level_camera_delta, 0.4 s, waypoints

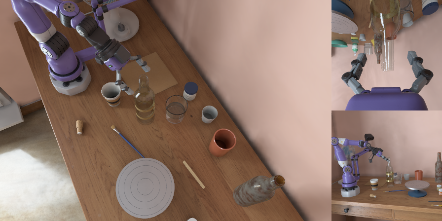R -45 618 405, 65 68 -35, 48 0 88, 82. Camera 1605, 4 89 45, 100 -5 0

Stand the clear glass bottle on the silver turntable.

R511512494500500499460
